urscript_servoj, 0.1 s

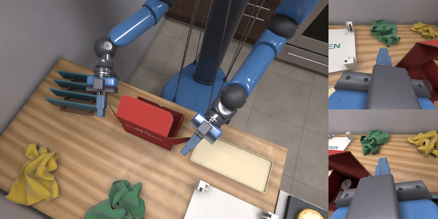R joints 22 1 93 53 -45 -59, 615 -299 1034, 89 24 -38, 26 -97 0, 0. L joints -17 6 87 15 -27 -17, 642 12 1034, 84 -39 -38, -42 -91 0, 0. Torso joints 831. Base. Camera 769 -5 1675, -35 -14 -93, -33 94 -1
servoj([0.3894, 0.0169, 1.6233, 0.9242, -0.7844, -1.0284]) # right
rq_move(255) # right
servoj([-0.3037, 0.1003, 1.5271, 0.2704, -0.4628, -0.2945]) # left
rq_move(255) # left
set_torso([0.831])
set_base([0.000, 0.000, 0.0000])

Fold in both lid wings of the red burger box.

servoj([0.3637, -0.0375, 1.6797, 0.8921, -0.7518, -0.9880]) # right
servoj([-0.3505, 0.0670, 1.5668, 0.1377, -0.4561, -0.1506]) # left
set_base([0.000, 0.000, -0.0003])
